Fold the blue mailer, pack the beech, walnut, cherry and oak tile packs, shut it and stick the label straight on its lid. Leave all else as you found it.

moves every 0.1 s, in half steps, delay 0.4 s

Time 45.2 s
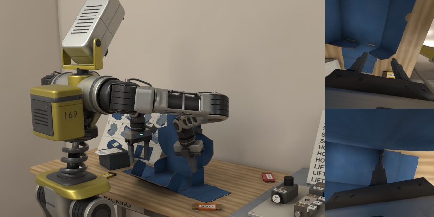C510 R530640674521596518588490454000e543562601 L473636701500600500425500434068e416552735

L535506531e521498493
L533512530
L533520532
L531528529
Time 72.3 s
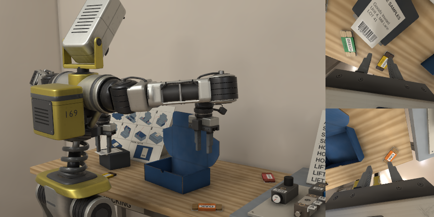C510 R536608636500600500565500424044e543542565 L425633730501600500593499464045e358549729

L439512518500488500500e462510456
hold
hold
hold
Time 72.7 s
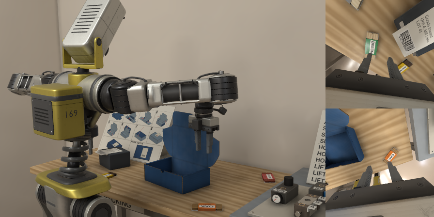C510 R536608635500600500565500424044e543542565 L403636736501600500598499479045e340551715

hold
hold
hold
R500498500 L502498501
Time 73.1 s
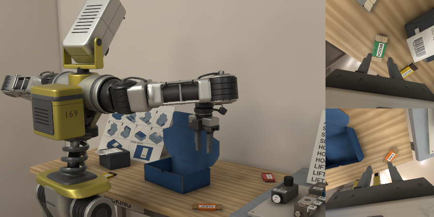C510 R536608635500600500565500424044e543542565 L400637737500600500598500481045e339552713

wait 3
L498528499500500500522
L497556497
L497564497
L497560497
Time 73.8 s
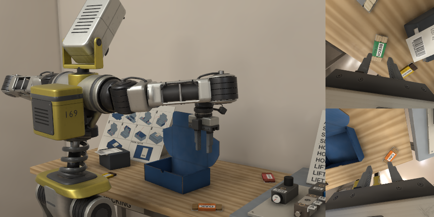C510 R536608635500600500565500424044e543542565 L400637737500600500598500480045e339552713

L498552499
L500544500
L500526500
hold
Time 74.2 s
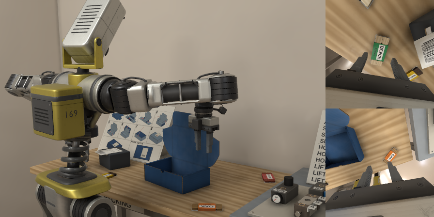C510 R536608636500600500565500424044e543542565 L400648737500600500598500480067e344552719

hold
hold
L500500500500500500460
L500500500500500500460
